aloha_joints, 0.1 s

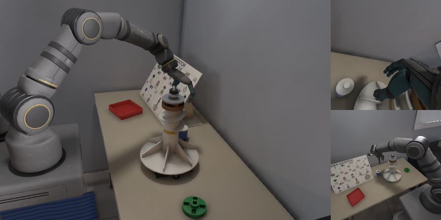R joints -32 37 -2 77 -40 62 94, 561 174 226, 1 0 -100, 70 -72 0, 48, tips 13 10 105, 18 71 105, 3 71 106. Torso joints 499. Base. Camera 193 -678 657, 30 83 -47, 95 -31 5
[-0.550, 0.642, -0.042, 1.349, -0.695, 1.079, 1.636, 0.60, 0.013, 0.010, 0.105, 0.018, 0.071, 0.105, 0.003, 0.071, 0.106, 0.499, 0.000, 0.000, 0.000]

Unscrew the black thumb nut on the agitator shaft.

[-0.567, 0.624, -0.093, 1.190, -0.602, 1.420, 1.777, 0.52, 0.013, 0.013, 0.105, 0.018, 0.067, 0.105, 0.003, 0.068, 0.106, 0.499, 0.000, 0.000, 0.000]
